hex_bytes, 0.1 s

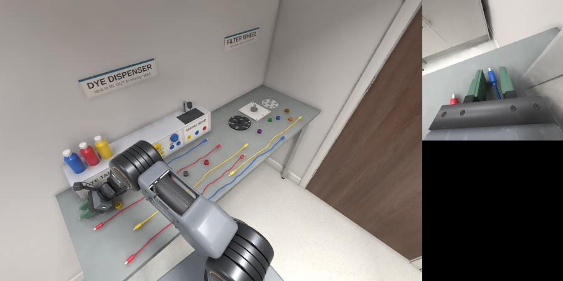R -494 724 344, -74 51 -43, -50 0 86, 28. Base. Camera 747, 0 70 72, 100 0 0

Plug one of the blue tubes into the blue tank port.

800800800800800800FC9800800800
